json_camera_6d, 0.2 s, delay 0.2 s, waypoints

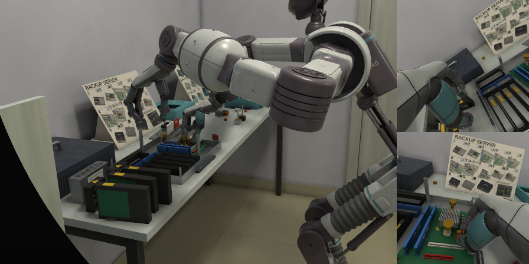R -35 23 1645, -21 98 2, -81 -18 56, 3, tips 20 41 153, 24 73 154, 9 56 80. L -149 -54 1266, 3 96 29, 92 9 -39, 63, tips 22 -17 153, 30 -99 154, 6 -100 154. Base. Camera 1325, -4 -96 -29
{"right": {"position": [-0.035, 0.023, 1.645], "rotation": [-0.553, -0.099, -0.827, -0.807, -0.184, 0.562], "gripper": 0.003, "thumb": [0.020, 0.041, 0.153], "index": [0.024, 0.073, 0.154], "middle": [0.009, 0.056, 0.080]}, "left": {"position": [-0.149, -0.054, 1.266], "rotation": [0.394, -0.279, 0.876, 0.919, 0.088, -0.385], "gripper": 0.063, "thumb": [0.022, -0.017, 0.153], "index": [0.030, -0.099, 0.154], "middle": [0.006, -0.100, 0.154]}, "base": [0.000, 0.000, 0.000]}

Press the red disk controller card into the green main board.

{"right": {"position": [-0.036, 0.000, 1.638], "rotation": [-0.553, -0.100, -0.827, -0.807, -0.184, 0.562], "gripper": 0.003, "thumb": [0.021, 0.042, 0.154], "index": [0.024, 0.075, 0.155], "middle": [0.009, 0.056, 0.091]}, "left": {"position": [-0.148, -0.054, 1.267], "rotation": [0.394, -0.279, 0.876, 0.919, 0.088, -0.385], "gripper": 0.062, "thumb": [0.021, -0.016, 0.153], "index": [0.031, -0.099, 0.154], "middle": [0.006, -0.100, 0.154]}, "base": [0.000, 0.000, 0.001]}
